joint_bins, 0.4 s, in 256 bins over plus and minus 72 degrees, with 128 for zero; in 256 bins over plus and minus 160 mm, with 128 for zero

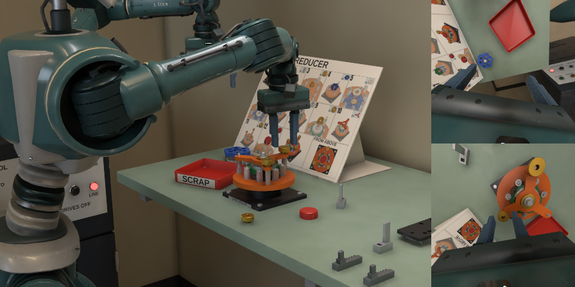R joints 104 -5 -111 58 -67 79 152, 522 61 124, 1 0 -100, -100 5 -1, 35. L joints 128 60 -117 102 -71 92 -67, 439 319 223, 0 0 -100, -97 26 0, 110. Torso joints 390. Base. Camera -191 -1375 554, 34 90 -26, 93 -36 -4

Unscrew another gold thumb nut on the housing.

126 128 127 128 127 126 129 45 128 128 128 128 128 128 128 255 128 128 128 128
